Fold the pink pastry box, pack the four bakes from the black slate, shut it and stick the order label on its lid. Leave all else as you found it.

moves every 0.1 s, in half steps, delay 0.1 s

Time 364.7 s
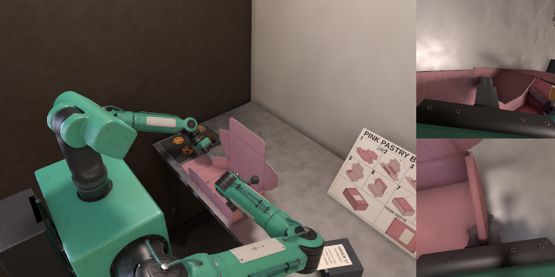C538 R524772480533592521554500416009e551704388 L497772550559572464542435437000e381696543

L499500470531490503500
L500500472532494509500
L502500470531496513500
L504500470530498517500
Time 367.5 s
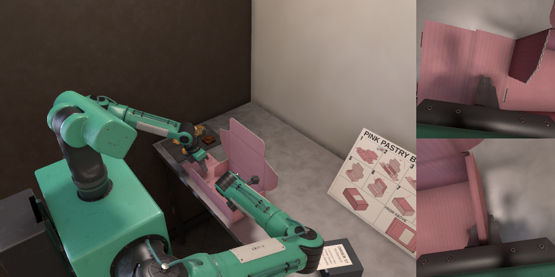C538 R524772480533592521553500415009e551704388 L480770542528596496554481418000e375684544

L411496491492504519500e455476491
L418498468489504519500
L432500451489504519500
L469506440491502514500
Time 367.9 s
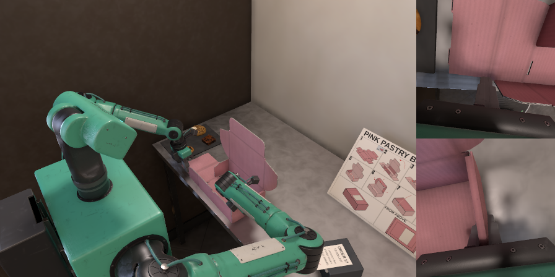C538 R524772480533592521553500416009e551704388 L463769540516598490554483418000e368680542

L511508444
L541508467
L556504495
L564502514
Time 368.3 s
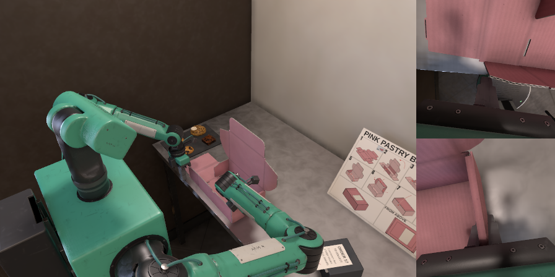C538 R524772480533592521553500416009e551704388 L465771529510598486555483418000e374683544

L564500523
L565498515500500503500e569510511
L567498501502500507500e578508510
L564498480504502511500
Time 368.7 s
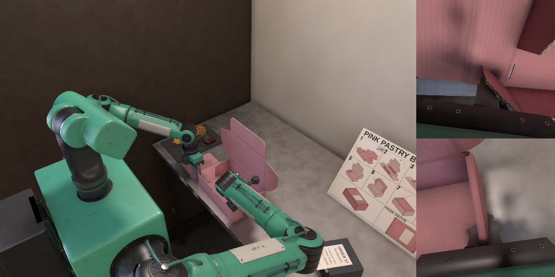C538 R525772480533592520553500415009e551704388 L479771533508599486555484418000e389686546

L556498464504502514500
L543498452504502517500
L529498441505500519500
L513498435505500519500
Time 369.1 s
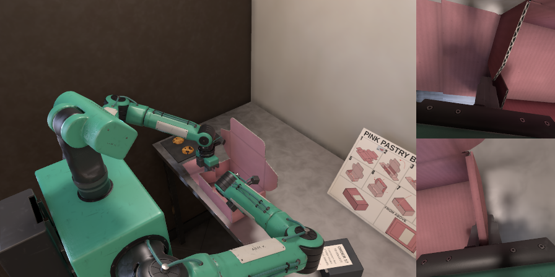C538 R524772480533592521553500415009e551704388 L490771525496599488555492417000e406689546

L499498436504502517500
L491498448502500510500e529502496
L488498464502500504500e514496499
L491500482500500503500
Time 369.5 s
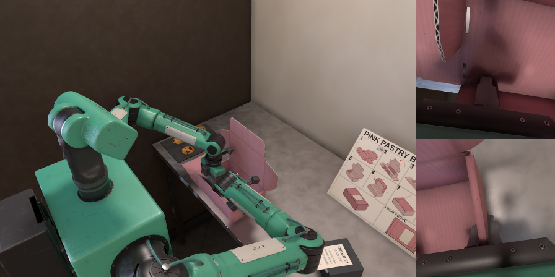C538 R524772480533592521553500415009e551704388 L490771513486599491556500417000e412689545

L498498493
L501484498501500498500
L502466501501500496500
L503438503502500494500
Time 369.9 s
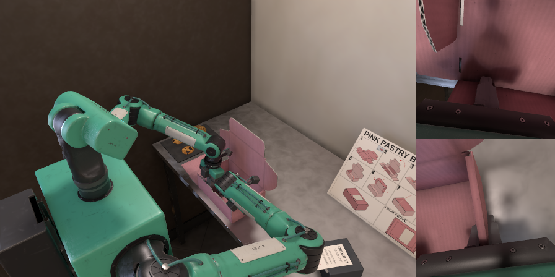C538 R524772480533592521554500416009e551704388 L489769511486599492555501417000e411688545

L502418504506500492500
L491416514510500488500
L474428522511500483500
L449454533514500477500
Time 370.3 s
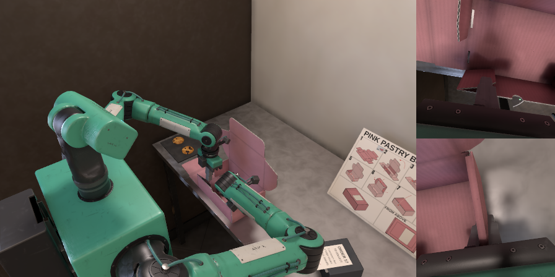C538 R524772480533592521554500416009e551704388 L488753514494600497555501417000e402681547

R503510500504500493500 L430478540516500474500e380478496
L424490544517500473500e374482486
L430492540518500476500e379482480
L446492530513500482500e406486479
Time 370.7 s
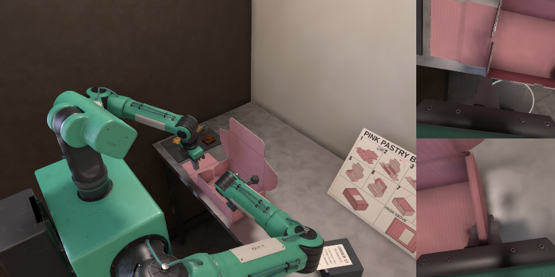C538 R524772480533592521554500416009e551704388 L473748523514599509556500417000e375676545

L465494520507500488500e437496481
L484496510505500494500
R504510498
hold
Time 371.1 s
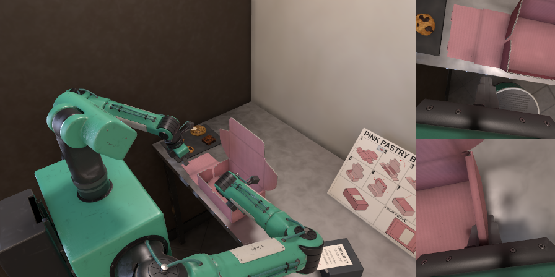C538 R524772480533592521554500416009e551704388 L466747527522596515555500417000e366676542

L500500497
L497500497500500500540
R504504498508500496500 L487504503503500497540
R504496498513500500500 L477510509506500492540
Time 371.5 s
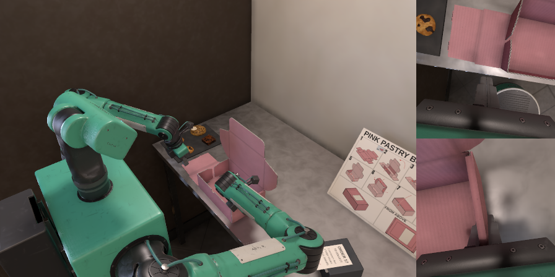C538 R524772480533592521554500416009e551704388 L466747527522596515555500417010e365676542

R504496498520502504500 L457518517510500485540
R503496497522500508500 L440522522514500477528
R501498496513500506500 L430526525516500474500
L432530529519500474500
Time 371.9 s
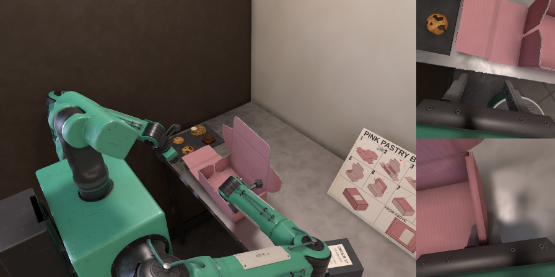C538 R525771480528590532553514416009e554707381 L453753533537590525556500417068e346673533

R497498500503500500500 L449542536519500474500
L469554540516500474500
L496560539514500477500
L519558537511500483500
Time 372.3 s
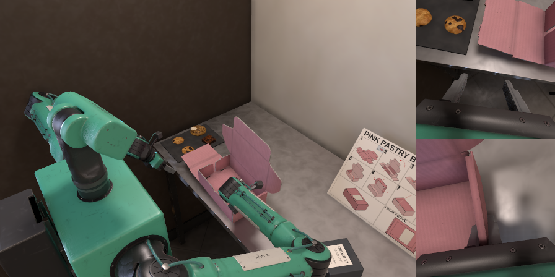C538 R525771480529590533553514416009e554707381 L446764542552578535556500417068e339670528

L539540535508500491500
L547518534
L548504533501500498500
L545498530
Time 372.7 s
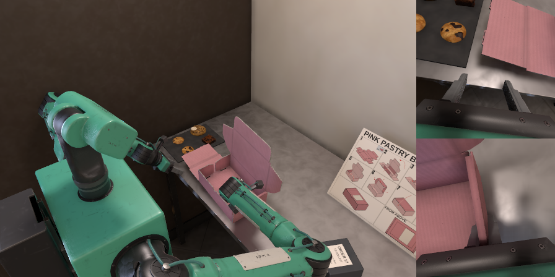C538 R525771480528590533553514416009e554707381 L454771549555575537556500417068e347674533

L536496522
R500500497500500500500 L524498512
R498500499492500494500 L510496503
R498500499485500487500
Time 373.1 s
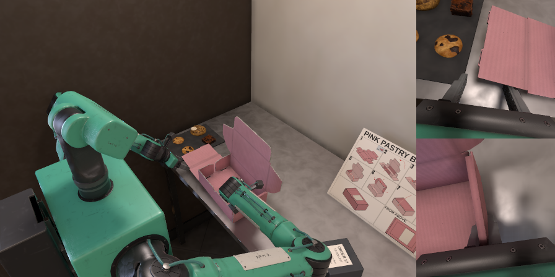C538 R525771480530590530553511416009e553706382 L461771553556574537556500417068e353677536

R497506500486498488500
R498512499489498491500 L500494497498500499500
R500514497494498492500 L502474491488500493500
L506454484475500487500
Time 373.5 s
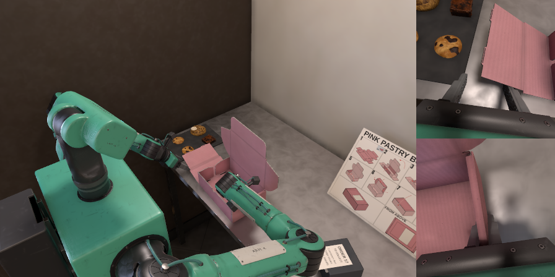C538 R525771480533592522553502415009e551705387 L461768552557575534555496417068e352676536

L511442475469500484500
L516438469470500483500
L522442461476502488500
L526450454481502495500
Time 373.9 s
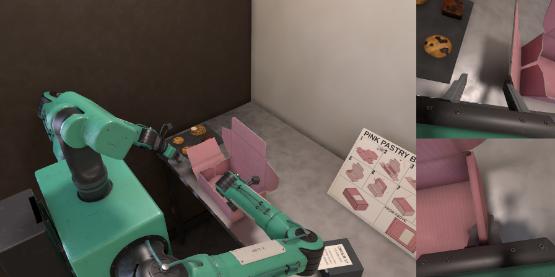C538 R525771480533592522553501415009e551705388 L464756546565574518553473420068e346673532

L529454453491502505500
L529460453500504516500
L528468451502506520500
L531472453499504520500e551506530
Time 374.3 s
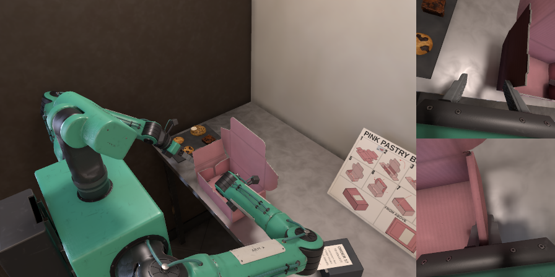C538 R525771480533592522554501416009e551705388 L470748536558580514554475419068e350674535

L538482464489504517500e562502531
L546490473480506515500
L549494479492506519500
L549496479506504524500
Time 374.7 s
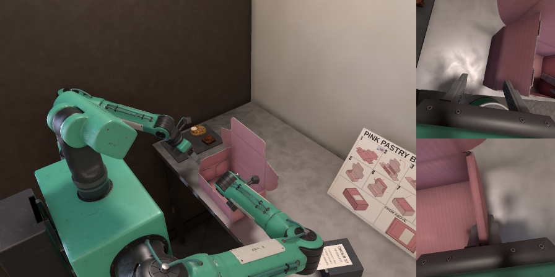C538 R525771480533592521553500415009e551705388 L478746531549587505554474420067e360674540

R500510497 L551504480516502521500
L549512481520500517500
L546524486519498511500
L540536492518498507500e583512510
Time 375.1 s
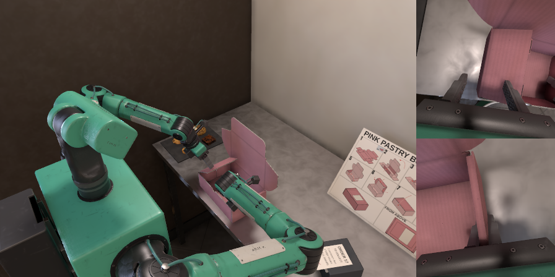C538 R525771480533592521553500415009e551705388 L490748526535592516555494417068e385676547

L533546499513500503500
L523550504510500498500
L509554508
L500554513503500497500
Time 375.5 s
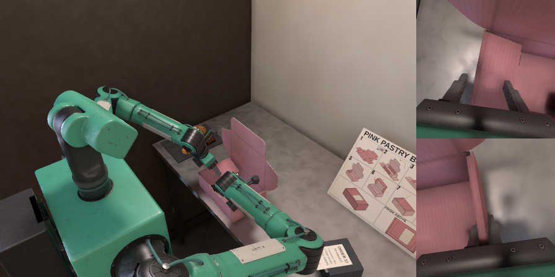C538 R525771480534592521553500415009e551705388 L495759527534591523555501417068e394680547

L495552519
L492548522501500498500
L493530515
hold
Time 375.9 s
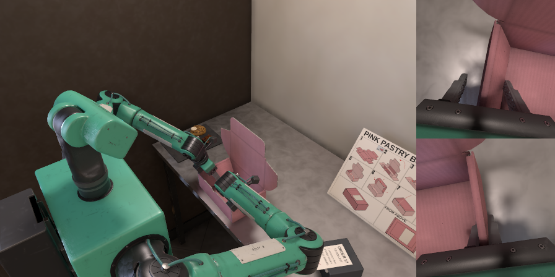C538 R525771480534592521553500415009e551705388 L494768531535591523555500417068e393683547

hold
hold
L501500498500500500460
L501502498500500500460
L500502500502498501460
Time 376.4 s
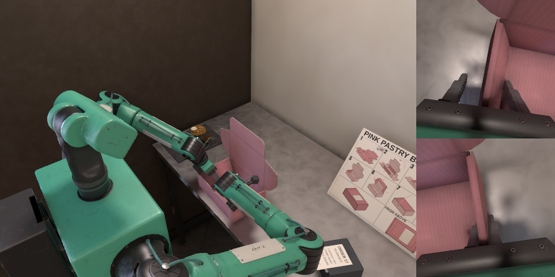C538 R525771480534592522554500416009e551705388 L494769531535591523555500417051e393684547

L496500502502498501460
L495498509
L499498502e512494502
L501496498
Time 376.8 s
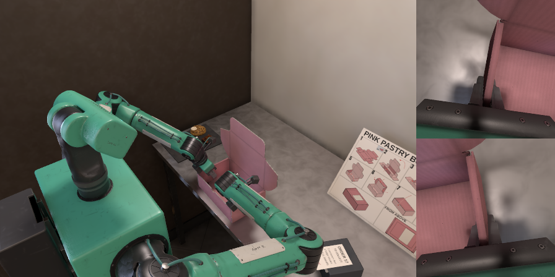C538 R524772480533592521554500416009e551705388 L494769531536591522555499416009e393683547

L501494498
L501494498
hold
hold
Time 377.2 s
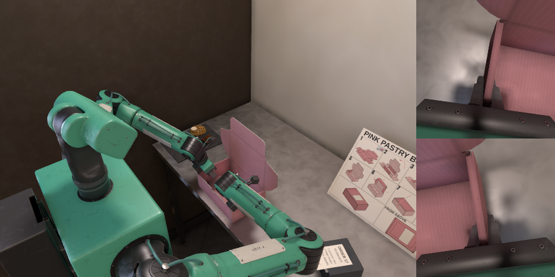C538 R524771480533592522553500415009e551705388 L494768531536591523555500416009e393683547

hold
L501508498500498500506
L500518497
L500522497
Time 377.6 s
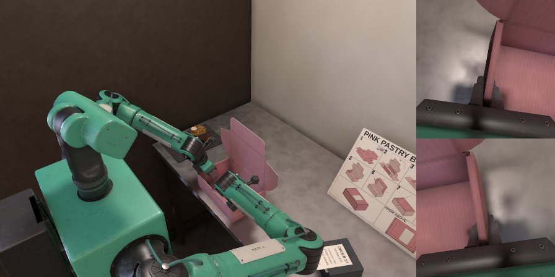C538 R524772480533592521553500415009e551705388 L494769531536590523554499416009e393683547

L500532497
L498538499502496501506
L498538499
L498532499
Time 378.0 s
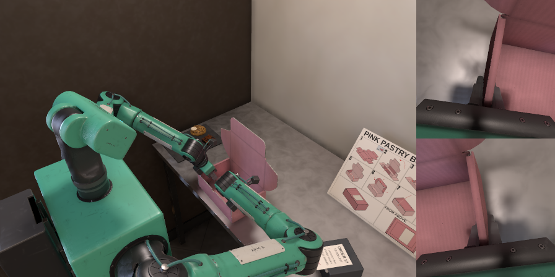C538 R524772480533592521553500415009e551705388 L494772531535591522555499416010e394684547

hold
L498530499
hold
L498530499503498500526
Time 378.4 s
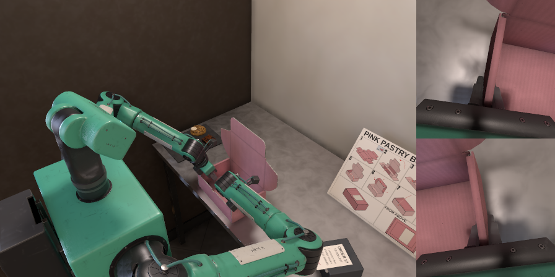C538 R524772480533592521553500415009e551705388 L494772531535591522555499416009e394684547

L498532499
L500534500
L500532503508498499500
L498530506514498502500
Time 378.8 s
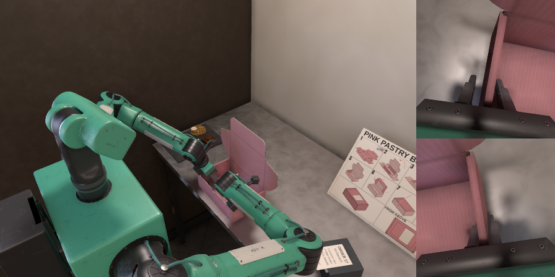C538 R524772480533592521553500415009e551705388 L494772531533592521555500416035e395684547

L496530507516498500500
L498530509516498500500
L498530506
L499530504
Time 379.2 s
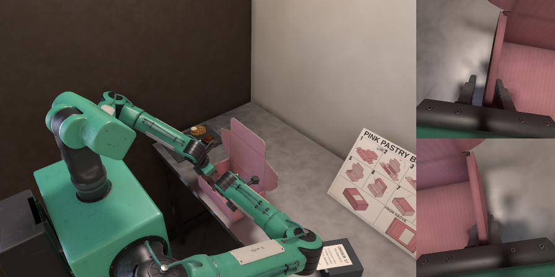C538 R524772480533592521553500415009e550705388 L493772532530592527554507416035e397685547

hold
hold
R504510498504498493536 L500530503507498495532
hold
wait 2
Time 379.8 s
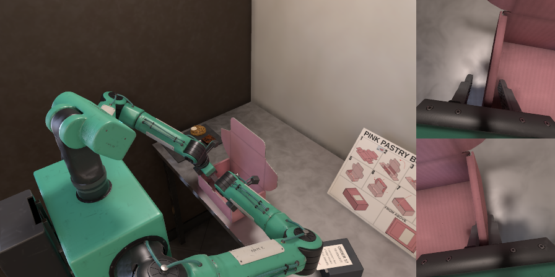C538 R524772480533592521553500415009e550705388 L493772532529591528555508417065e397685547

hold
hold
hold
hold
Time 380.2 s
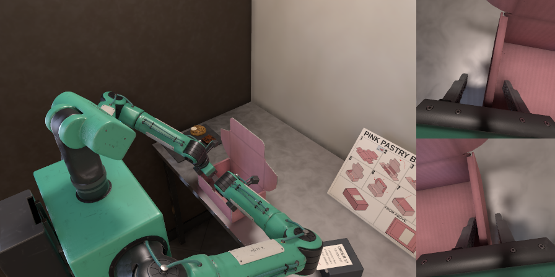C538 R525771480534592522553500415045e551705388 L493772532530591528555508417067e397685547

R501502498 L500522500
R501486498e506486499 L498508499
R503456497e511472499 L498478496502498494500
R501422496503498497500e517456498 L498438490499500492500
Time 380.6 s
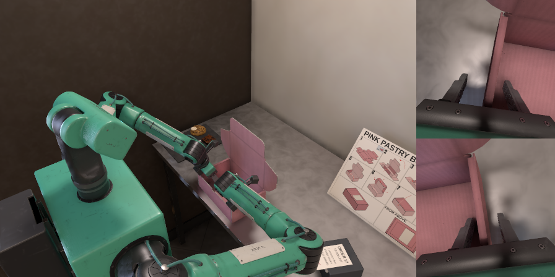C538 R525769480535591522554500416045e552702388 L493772532529591528555508417067e395684547

R501404493503494500500 L493404489496500492500e467462501
R503402490503486500500 L489396491494498495500e465454502
R507418488504476498500 L478414510489498504500
R513442485507468498500 L458442541484496516500
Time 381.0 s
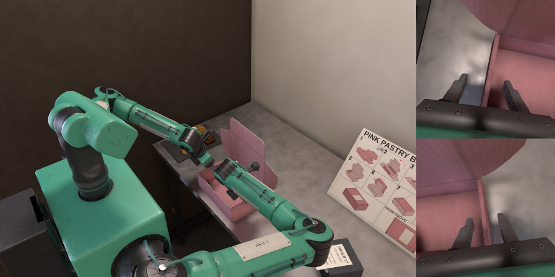C538 R526749479534590526560501420045e557691384 L491752531533591524556502417067e387675547

R514460483507464498500 L449466564481494523500
R515468482506464499500 L449480577482494524500
R514472480507464501500 L465492585485494521500
R514472480508462499500 L485504592490494515500
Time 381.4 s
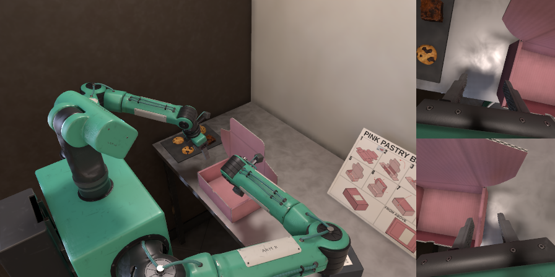C538 R529741475526589539579503439045e563686372 L481745547517598512559500419067e380672546

R515472479507462498500 L503512593495494509500
R514474480507464498500 L514516595499494504500e539502506
R515474482508464499500 L520518595500494503500e549500507
R515472482508462499500e511480447 L521518593502494501500
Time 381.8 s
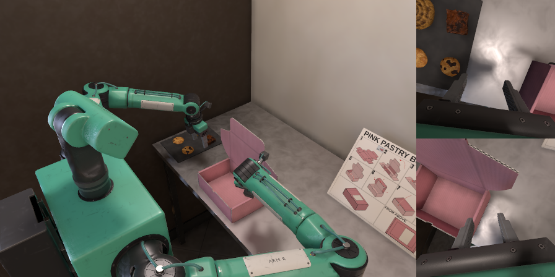C538 R531735472516586548592505461045e565684363 L481748565511599508562500422067e385673547

R517472483507462498500 L522518592500494500500
R519472487506464499500 L521518590500494500500
R522474490507464501500 L517518579502494501500
R525472492508462499500 L513512556502496501500
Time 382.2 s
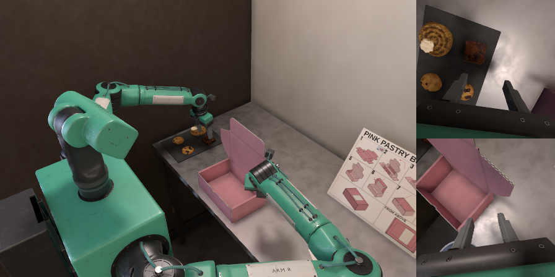C538 R536729469500583556600505493045e568679349 L487752589510599508566499425067e399675548

R528474495507462498500 L508504528
R531474500507462498500 L501500508
R535474505507462498500
R539478509507464498500
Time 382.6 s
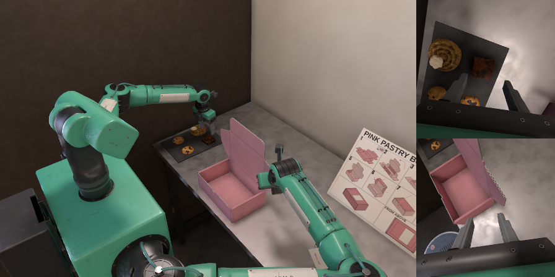C538 R541724469486580558598504518045e568679345 L488754595509599508567500426067e402676548

R541478513508464499500 L500498497
R541478513508462499500
R535480511507468498500
R525484508504476498500
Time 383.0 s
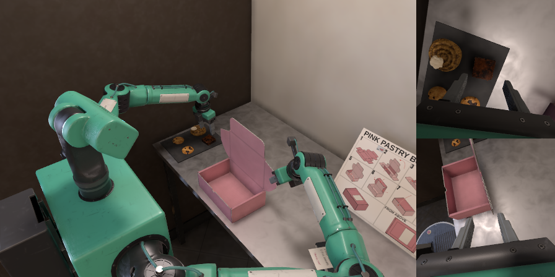C538 R552718472468577555588502548045e567682349 L488754595509599509567500426067e402676548

R516490503503486497500e499500517
Re499498510
hold
hold
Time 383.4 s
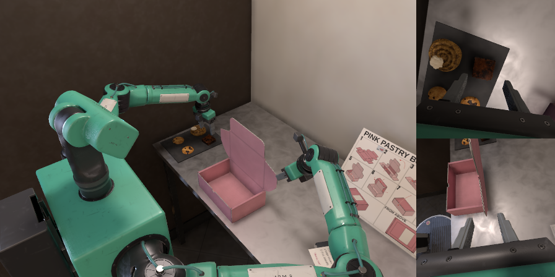C538 R555717473465577553583500555045e567682350 L488754595509599509567500426067e402676548

hold
L500508503500502500500
L501522508500504500500
L501538508500504500500
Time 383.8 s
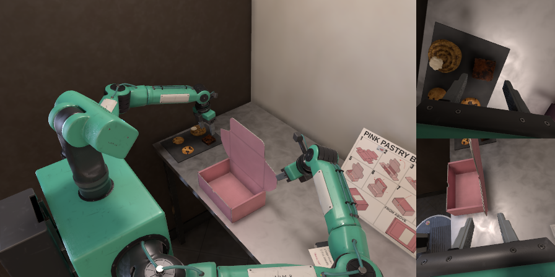C538 R554717473465577553583500555045e567682350 L488757596509599508566500425067e403677547

L499546507500504500500
L500548503
L500542500
L498536496
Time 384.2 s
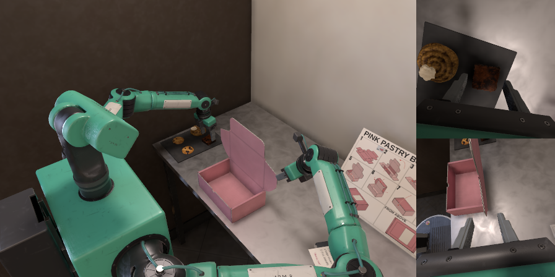C538 R555717473465577553583500555045e567682350 L488767597509599508565500424067e407683547

L498528496
L500514497
hold
hold
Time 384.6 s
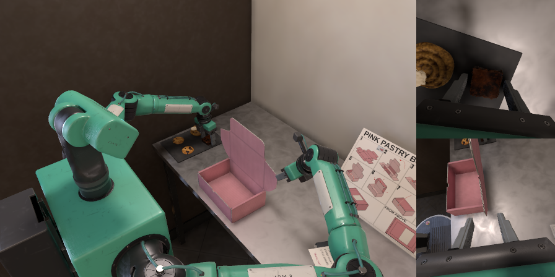C538 R554717473465577553583500555045e567682350 L488772597509599508565500424067e408685546

hold
hold
hold
L498494496
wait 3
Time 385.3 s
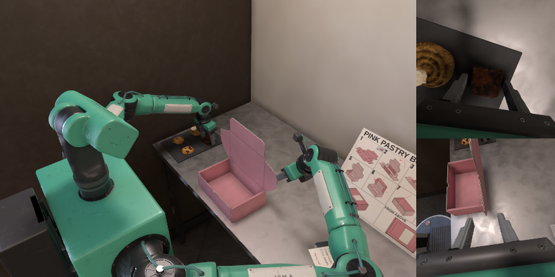C538 R554717473465577553583500555045e567682350 L488771597509599508565500424067e407685546

L500498497500500500497
hold
hold
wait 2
L500496497500500500497
